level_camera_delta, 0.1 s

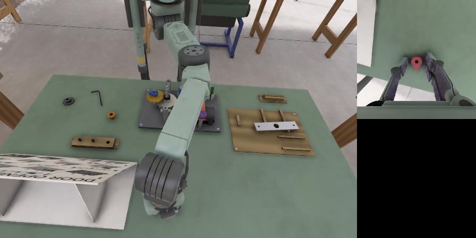R -17 551 105, 0 100 0, 95 0 30, 42. Base. Camera 1411, 3 80 60, 100 -4 0

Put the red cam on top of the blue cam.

R500500500500500500473 B500500500
